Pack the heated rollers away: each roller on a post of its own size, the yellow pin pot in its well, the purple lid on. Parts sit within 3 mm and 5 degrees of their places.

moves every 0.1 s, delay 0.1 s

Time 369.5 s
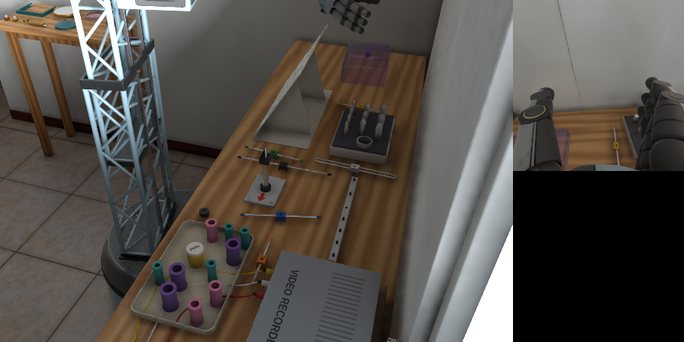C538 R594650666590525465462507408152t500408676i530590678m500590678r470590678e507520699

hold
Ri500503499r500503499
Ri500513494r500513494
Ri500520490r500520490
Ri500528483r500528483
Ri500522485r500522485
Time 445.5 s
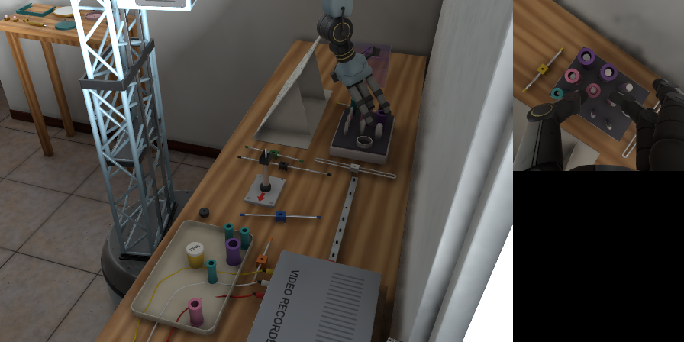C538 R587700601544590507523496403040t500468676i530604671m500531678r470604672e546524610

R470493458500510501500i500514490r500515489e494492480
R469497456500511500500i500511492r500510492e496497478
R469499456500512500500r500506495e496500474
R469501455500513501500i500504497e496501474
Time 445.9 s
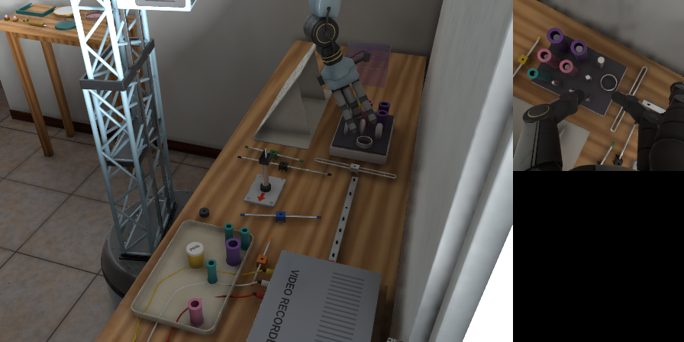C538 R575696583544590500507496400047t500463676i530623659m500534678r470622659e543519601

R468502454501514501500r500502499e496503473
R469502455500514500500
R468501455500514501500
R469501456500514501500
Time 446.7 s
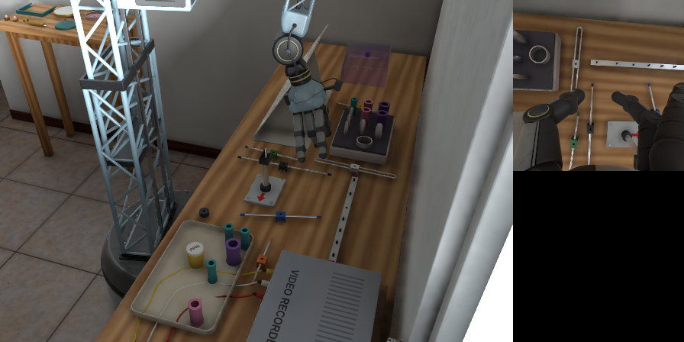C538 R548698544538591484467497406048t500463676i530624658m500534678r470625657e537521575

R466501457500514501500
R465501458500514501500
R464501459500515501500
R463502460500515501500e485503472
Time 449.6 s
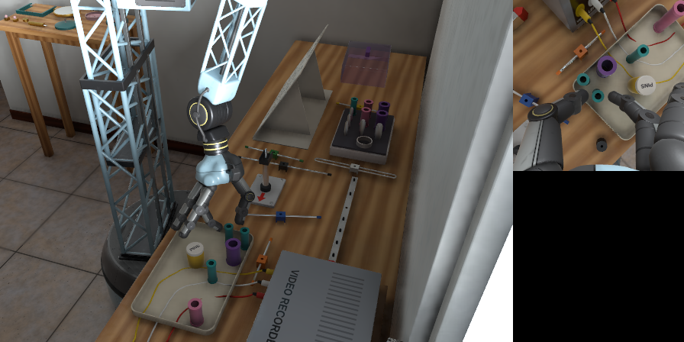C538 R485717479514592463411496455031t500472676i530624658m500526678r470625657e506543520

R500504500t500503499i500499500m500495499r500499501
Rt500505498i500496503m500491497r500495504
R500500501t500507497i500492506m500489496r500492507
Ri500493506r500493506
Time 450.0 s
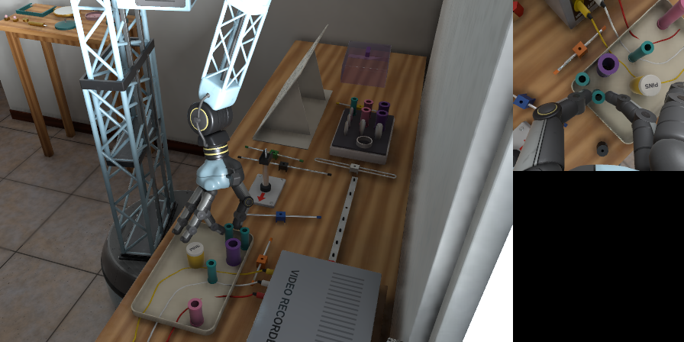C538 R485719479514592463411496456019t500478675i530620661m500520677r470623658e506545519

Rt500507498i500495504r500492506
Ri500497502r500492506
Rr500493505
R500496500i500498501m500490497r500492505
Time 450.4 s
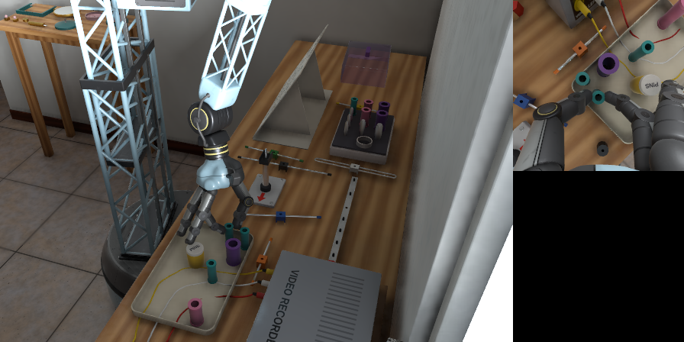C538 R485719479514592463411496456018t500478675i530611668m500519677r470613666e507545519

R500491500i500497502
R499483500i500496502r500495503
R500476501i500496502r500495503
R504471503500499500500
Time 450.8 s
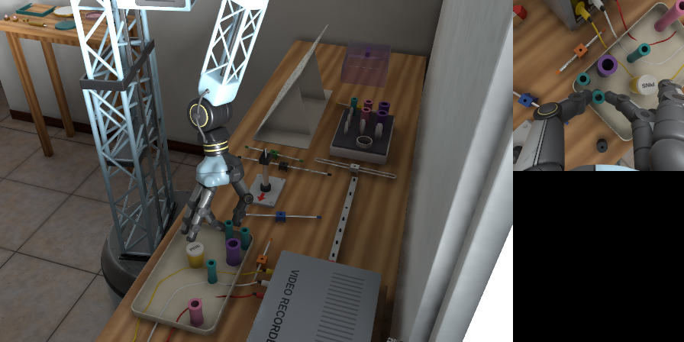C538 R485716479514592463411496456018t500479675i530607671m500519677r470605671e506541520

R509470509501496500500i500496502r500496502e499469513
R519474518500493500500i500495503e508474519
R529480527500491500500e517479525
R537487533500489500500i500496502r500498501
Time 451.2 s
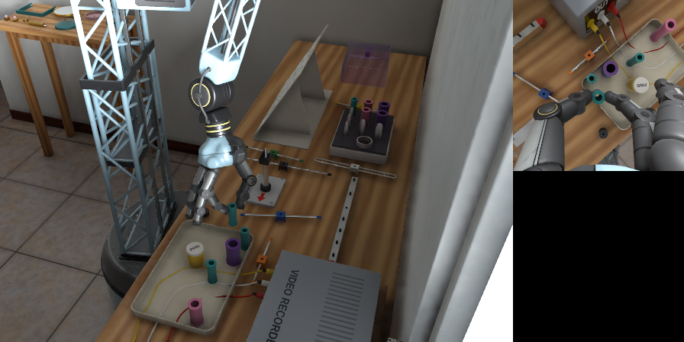C538 R489703483516592464413496451018t500479675i530602673m500519677r470601674e506529525

R541490536500487500500
R541493537500486500500
R541494538500486500500e525492532
R542494537500486500500i500499500r500498500e523493532
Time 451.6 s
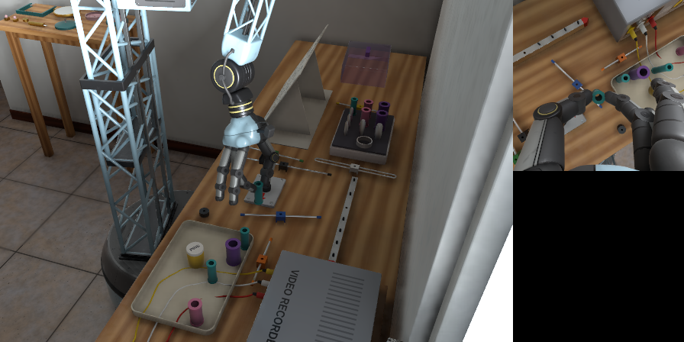C538 R505699498522592467424496436018t500479675i530598675m500519677r470599675e516523538

R542494538501485500500e520492531
R540494538501485500500i500498500r500498501
R540494538500484500500i500498501r500498501
R540493538500484500500
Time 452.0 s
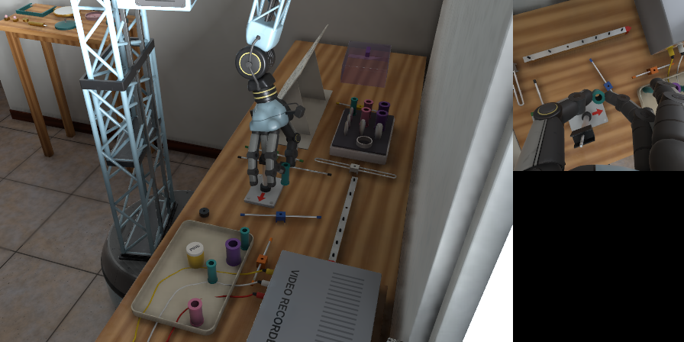C538 R523696515528592473439496421018t500479675i530596676m500519677r470597675e525520552

R539493539500484500500e512491530
R537494540501484499500e512492530
R537494542501483499500e510492529
R536493543500483500500e507491527
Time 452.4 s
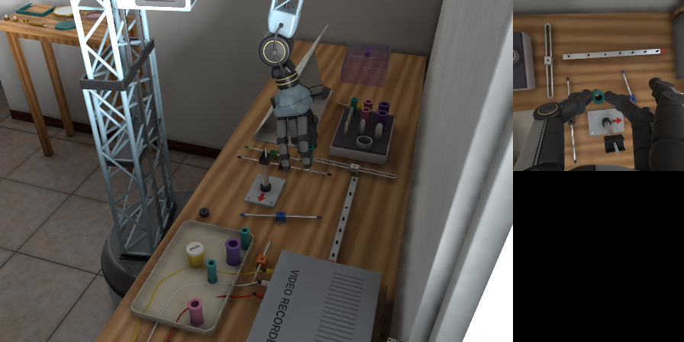C538 R540693532534592481460496408018t500479675i530595676m500519677r470595676e531517566

R534493543500484500500e506491527
R532494544500484500500e506492527
R531494546501484500500e505492527
R530493547501484500500
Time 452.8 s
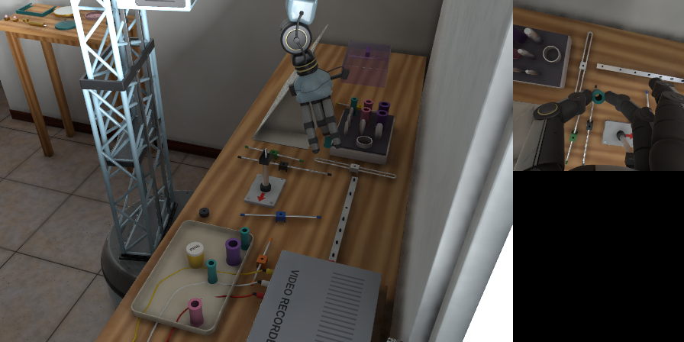C538 R554691551538592489484495401018t500479675i530595676m500519677r470595676e534513579

R527493548500484500500
R524494550500485500500
R522494551500485499500e503494528
R520494552501486499500e502494528
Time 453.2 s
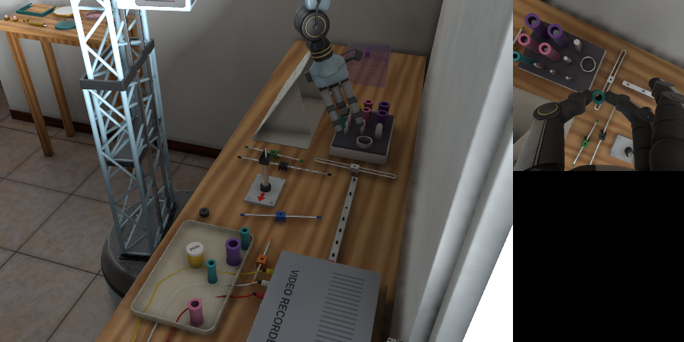C538 R566688572539592498507495400018t500479675i530595676m500519677r470595676e536510591

R519494551501486500500e501494527
R518495550500487500500e501495526
R517497548500489500500e501497524
R515502543501490500500e503502522
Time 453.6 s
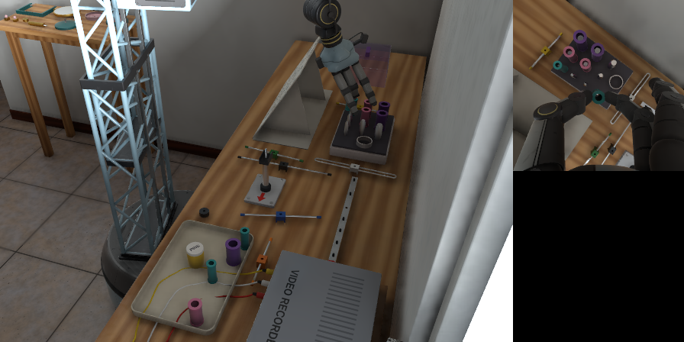C538 R574685595539592507527495404018t500479675i530595676m500519677r470595676e536507604

R512507536501492500500e506507518
R508513524500494500500
R505516513500496500500
R502514505
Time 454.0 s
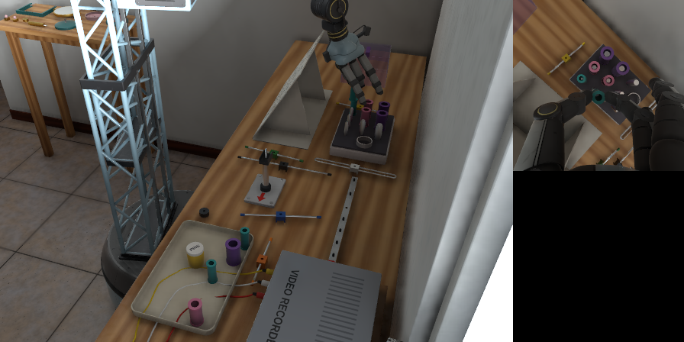C538 R579688610537592511539496408018t500479675i530595676m500519677r470595676e539510612

R501509501
R499505500
hold
hold
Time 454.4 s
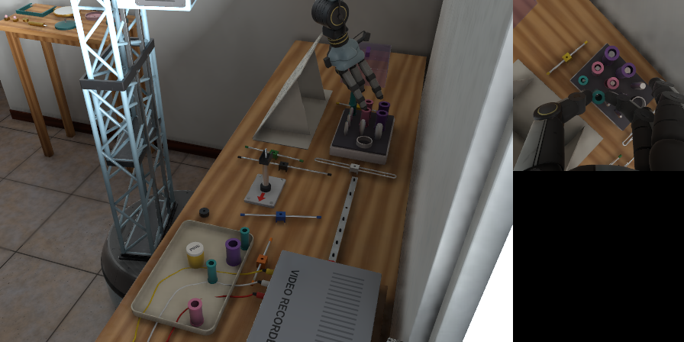C538 R580693612537592512540496409018t500479675i530595676m500519677r470595676e541514613

hold
hold
R500503500
R501506501
R501508501
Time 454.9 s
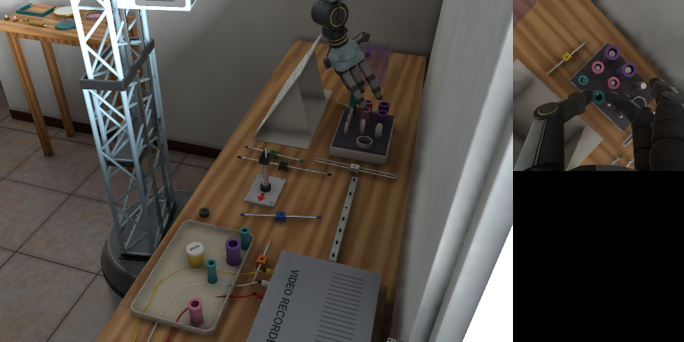C538 R580694612537592512540496409018t500479675i530595676m500519677r470595676e542515613

R500509501
R500510500
R500513500
R500518500
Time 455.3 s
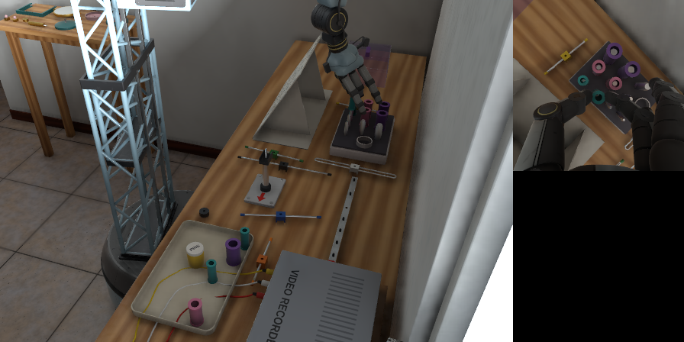C538 R580698612537592512540496409018t500479675i530595676m500519677r470595676e544518614

R500521500
R500519499e508519507
R500516499e507517507
R499512501e505512504
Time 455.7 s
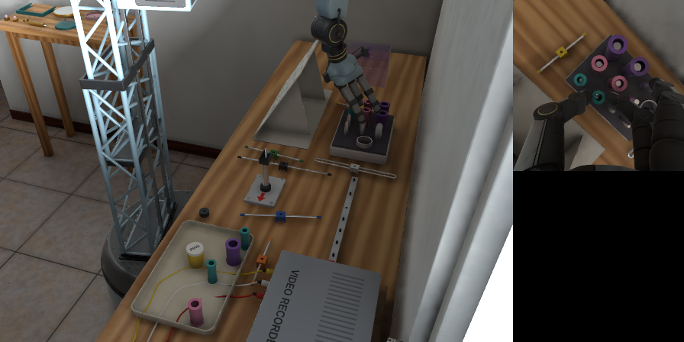C538 R580706612537592512540496409018t500479675i530595676m500519677r470595676e547526615

R500507500
R500503500
R500501500
hold
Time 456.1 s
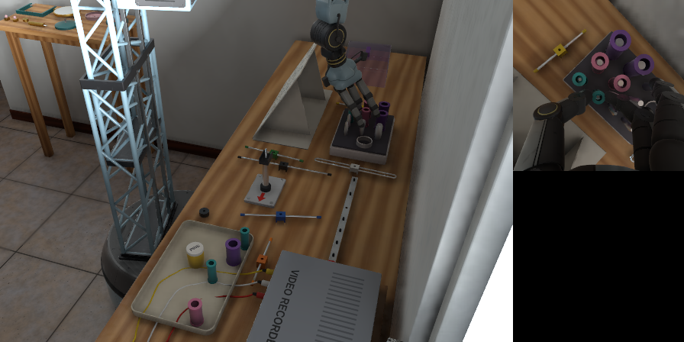C538 R580709612537592512540496409018t500479675i530595676m500519677r470595676e549530616

hold
hold
R500499500t500503499m500495498
Rt500501500m500499500
R500497500t500499500m500501500
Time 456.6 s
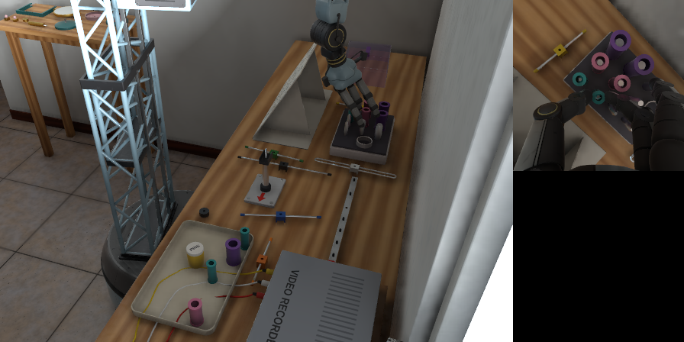C538 R580709612537592512540496409018t500478675i530595676m500520677r470595676e549530616

R499494500
R499490500t500499500m500501500
R499487498500501500500t500498500
R497483490500504500500t500494500i500502499m500505500r500502499
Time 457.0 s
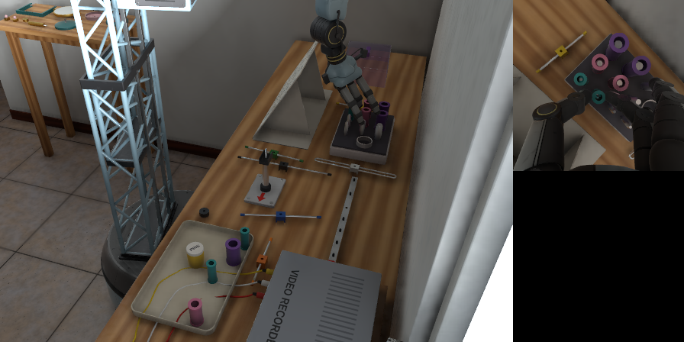C538 R580706612537592512540496408021t500477675i530595676m500522678r470595676e548528616

R494482479500507500500t500491500i500515491m500509500r500515492
R491485465500511500500t500488500i500519489m500511500r500517491e493487485
R489491455500513500500t500488500i500520488m500512500r500519488
R488496450500515499500t500487500i500516489m500512500r500515489
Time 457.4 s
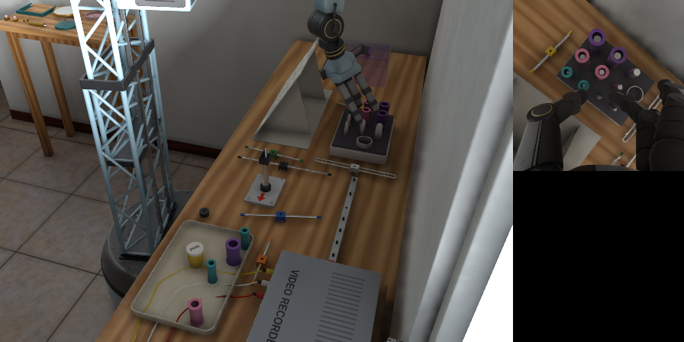C538 R577699601539592507528496404040t500467676i530610668m500531678r470609669e545521611

R486499447499516499500i500511492m500509500r500512490
R485501446499517500500i500506494e499503475
R484502447500518500500r500504496e499504477
R482502449500518499500i500503497r500502498e498504476
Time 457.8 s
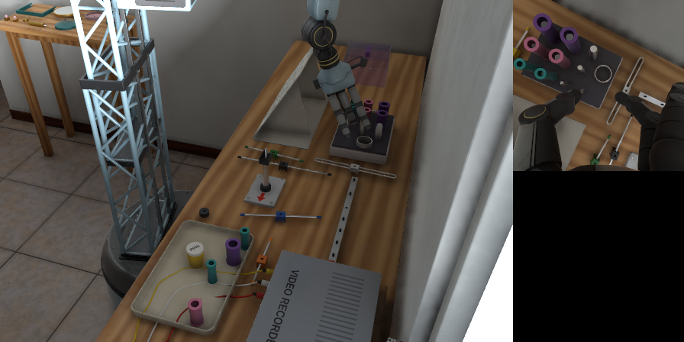C538 R571699578540592497504495400060t500457676i530621660m500541678r470623658e544521599

R479501450499518499500i500503497
R477501451499519500500i500503497
R475502453499519500500i500503497r500501500
R474502455499519500500i500503497e497505481
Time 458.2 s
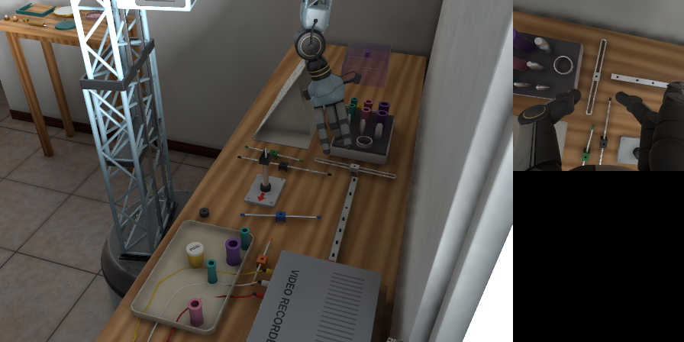C538 R563700556538591486476495403061t500457676i530619662m500541678r470624657e542522588

R473501457499519500500i500503497e497504483
R472501458499519500500e495504480
R471501459499519499500i500503497e494504478
R470501459499519499500e494504479
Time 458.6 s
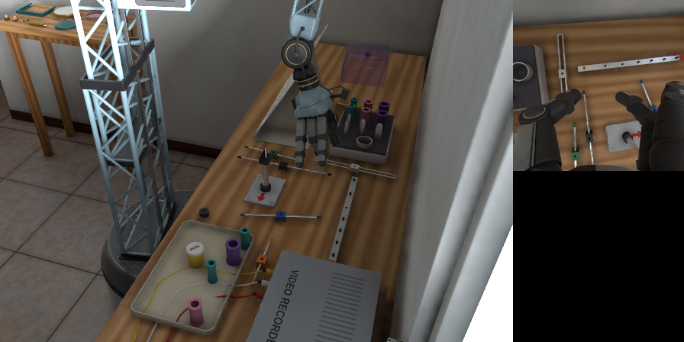C538 R551700537533591475450495413061t500457676i530617664m500541678r470625657e540524578

R470500460499519500500i500505496e493504479
R469501461499519500500e492504478
R468501461499519500500e492504478
R467501461500519500500i500505496e491504478
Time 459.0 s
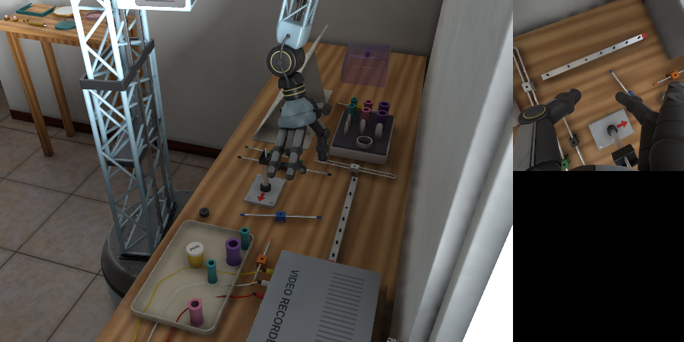C538 R537701520525591466428495431061t500457676i530620662m500541678r470625657e536525568

R466501461500519500500i500504496e489504476
R464502461499519500500
R464501460499519500500i500504496
R464501460499519500500
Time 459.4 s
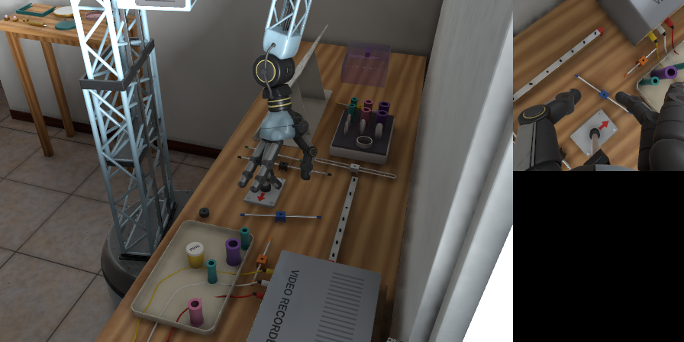C538 R522702503515590460411495454061t500457676i530621661m500541678r470625657e531527556

R464501459499518499500
R463501459499518499500e483505474
R463501459500517500500e484506476
R465502461500516500500e483506476
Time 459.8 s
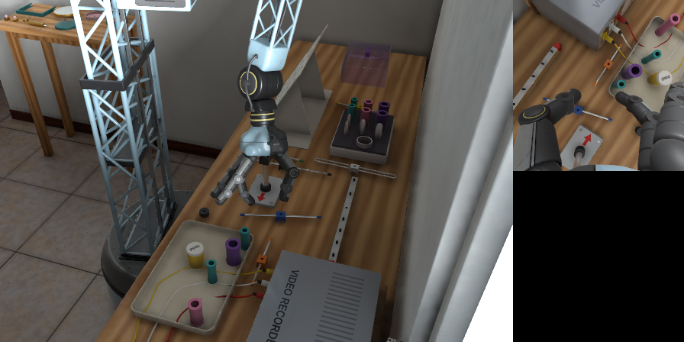C538 R507702485505590457402496480061t500457676i530621660m500541678r470625657e523529544

R467503463499514500500e482507476
R470506468499512500500e484510478
R476509473500510500500
R483512480500508500500
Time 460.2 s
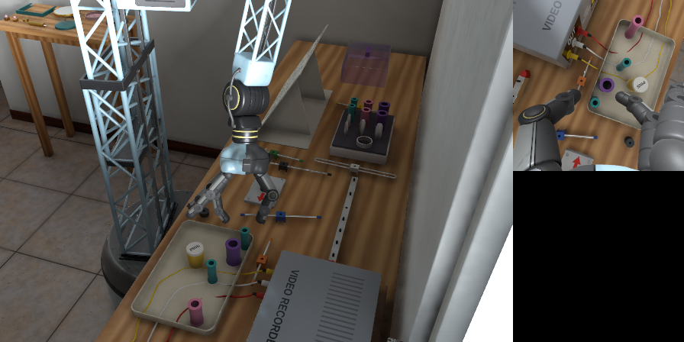C538 R493704469496590456400496500061t500457676i530621660m500541678r470625657e515532533

R488513486499506500500
R494511493
R497508498500501501500
R499505500
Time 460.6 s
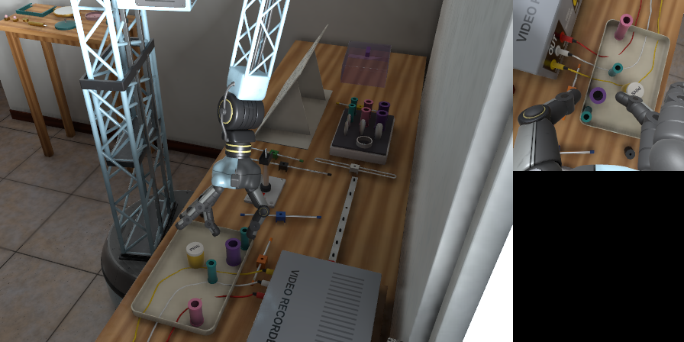C538 R489709464493590457400496507061t500457676i530621660m500541678r470625657e513537528

hold
hold
hold
hold
R500506500t500503500i500503497m500497500
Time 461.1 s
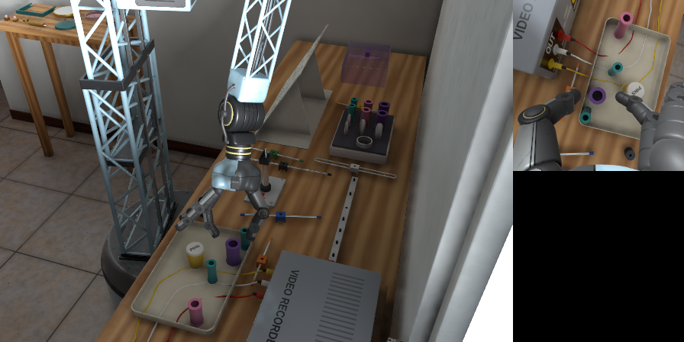C538 R489710464493590457400495508061t500457676i530621660m500541678r470625657e514539528

R500513501t500507500m500493500
R500518501t500510500m500490500
R500519501t500512500i500504496m500489500
R500515501t500512500m500488500
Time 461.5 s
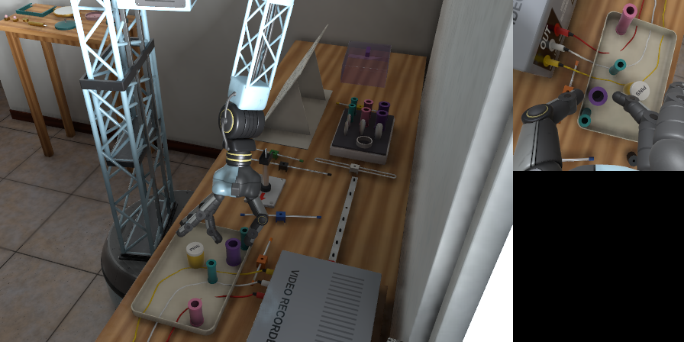C538 R489716464492590457400495508047t500463676i530620661m500534678r470625657e514543527

R500510501t500504500m500498500
Rt500503500i500503497m500495499r500499501
Rt500505498i500500499m500491497r500495504
Rt500506498i500496503m500487496r500491508
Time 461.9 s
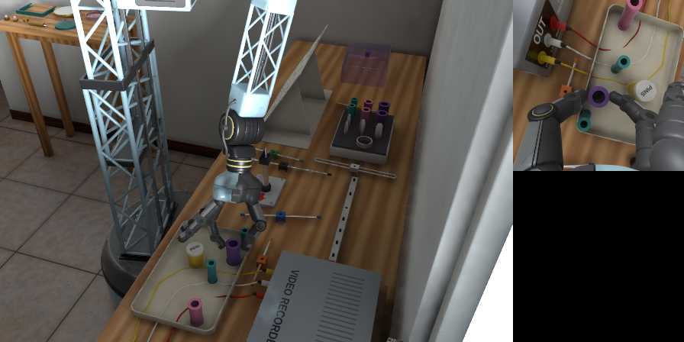C538 R489720464493590457400495508034t500470676i530619662m500527678r470624657e515548526

Rt500506498i500494505m500490497
R500500500t500507498i500495504m500489497r500492506
Ri500497502r500492506
R500499500i500497502r500492506
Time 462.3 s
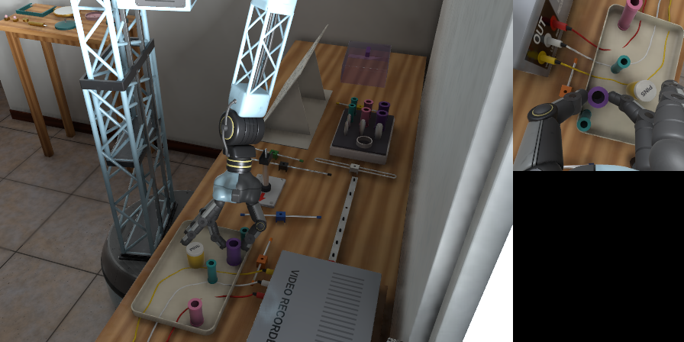C538 R489720464493590457400495508032t500471675i530611668m500526677r470614666e515548526

R500496500r500492505
R500491500r500496502
R500484501e500485505
R500476501i500501499r500496502e498478506
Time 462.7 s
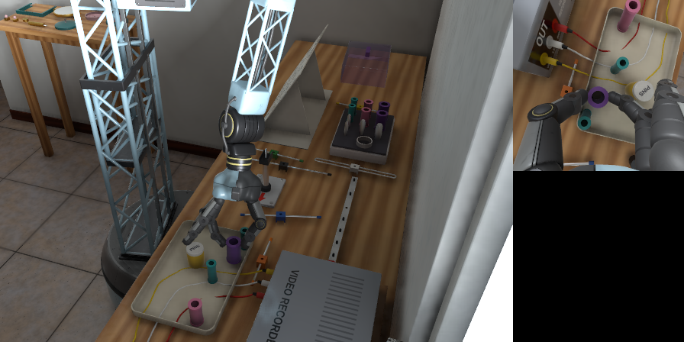C538 R489717464493590457400495508032t500471675i530607671m500525677r470606671e514546526

R502468503500497500500r500494503e495469507
R505462506500494500500r500493504e493462510
R513461516500490500500e496461516
R523465526500487500500r500495502e502463522
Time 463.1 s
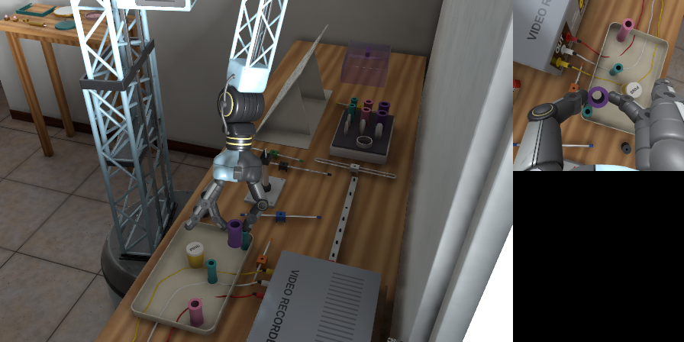C538 R490703466495590456400496501032t500471675i530603673m500525677r470600674e513534529

R531472533500485500500e508469527
R534479537500485500500e511476528
R535485539500484500500m500490498r500498501e513482528
R535489540500483500500e513485527
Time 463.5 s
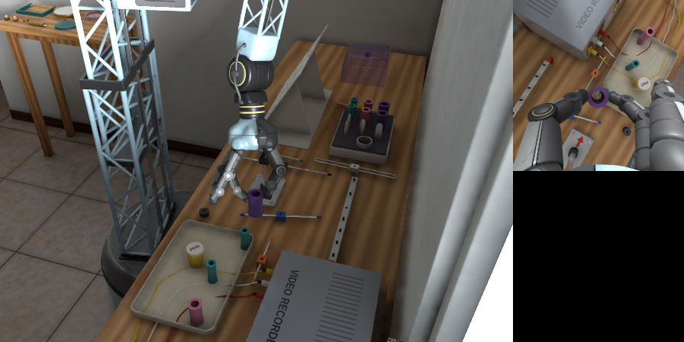C538 R504692481505590456402495479032t500471675i530603674m500525677r470596676e516520540

R536492540501482500500e513489526
R537493539501481500500
R536494539500481500500
R535494539500481499500
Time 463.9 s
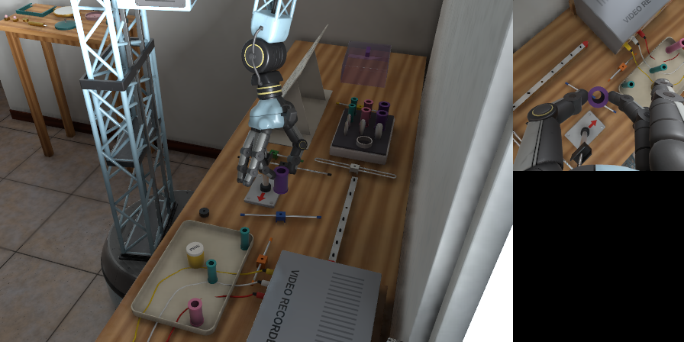C538 R519688498517590459412495454032t500471675i530603674m500526678r470595677e521514552

R534494538500481499500
R533494537501481500500e507492522
R534494537501481500500e507492522
R534494537500481500500
